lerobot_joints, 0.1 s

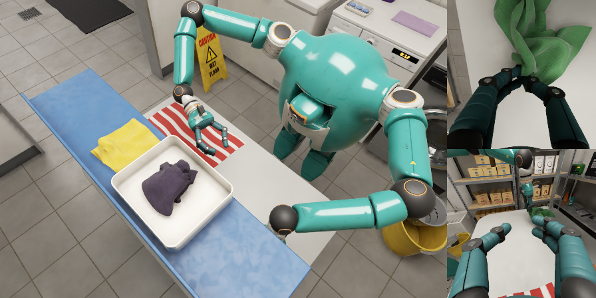R joints 95 85 -100 111 -158 -35 -32, 474 -122 1035, 20 96 -22, 98 -20 1, 34, tips 0 -26 146, 12 25 147, -12 25 147. L joints 102 54 -94 81 -85 68 -41, 588 192 895, 14 1 -99, 1 -100 -1, 0, tips 0 6 146, 12 -6 148, -12 -7 146. Torso joints 459. Base. Camera 845 239 1809, -41 -37 -83, -70 72 2
{"right_j1.pos": 95.1, "right_j2.pos": 85.0, "right_j3.pos": -100.3, "right_j4.pos": 110.8, "right_j5.pos": -158.4, "right_j6.pos": -35.3, "right_j7.pos": -31.6, "right_grip.pos": 27, "right_thumb_x.pos": 0.0, "right_thumb_y.pos": -25.9, "right_thumb_z.pos": 145.7, "right_index_x.pos": 11.5, "right_index_y.pos": 24.8, "right_index_z.pos": 146.8, "right_middle_x.pos": -11.5, "right_middle_y.pos": 25.1, "right_middle_z.pos": 146.7, "left_j1.pos": 102.4, "left_j2.pos": 53.6, "left_j3.pos": -93.6, "left_j4.pos": 80.9, "left_j5.pos": -85.2, "left_j6.pos": 68.3, "left_j7.pos": -41.0, "left_grip.pos": 0, "left_thumb_x.pos": 0.0, "left_thumb_y.pos": 5.6, "left_thumb_z.pos": 146.2, "left_index_x.pos": 11.5, "left_index_y.pos": -6.0, "left_index_z.pos": 148.2, "left_middle_x.pos": -11.5, "left_middle_y.pos": -6.8, "left_middle_z.pos": 146.0, "t1.pos": 459.2, "forward.pos": 0.0, "left.pos": 0.0, "turn_left.pos": 0.0}

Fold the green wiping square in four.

{"right_j1.pos": 95.1, "right_j2.pos": 84.9, "right_j3.pos": -100.3, "right_j4.pos": 110.8, "right_j5.pos": -158.3, "right_j6.pos": -35.2, "right_j7.pos": -31.6, "right_grip.pos": 27, "right_thumb_x.pos": 0.0, "right_thumb_y.pos": -26.0, "right_thumb_z.pos": 145.7, "right_index_x.pos": 11.5, "right_index_y.pos": 25.4, "right_index_z.pos": 146.8, "right_middle_x.pos": -11.5, "right_middle_y.pos": 25.2, "right_middle_z.pos": 146.7, "left_j1.pos": 104.4, "left_j2.pos": 55.3, "left_j3.pos": -92.8, "left_j4.pos": 84.2, "left_j5.pos": -84.4, "left_j6.pos": 70.1, "left_j7.pos": -39.2, "left_grip.pos": 0, "left_thumb_x.pos": 0.0, "left_thumb_y.pos": -11.5, "left_thumb_z.pos": 137.9, "left_index_x.pos": 11.5, "left_index_y.pos": 9.3, "left_index_z.pos": 140.8, "left_middle_x.pos": -11.5, "left_middle_y.pos": 3.5, "left_middle_z.pos": 141.7, "t1.pos": 459.2, "forward.pos": 0.2, "left.pos": -0.1, "turn_left.pos": 0.0}
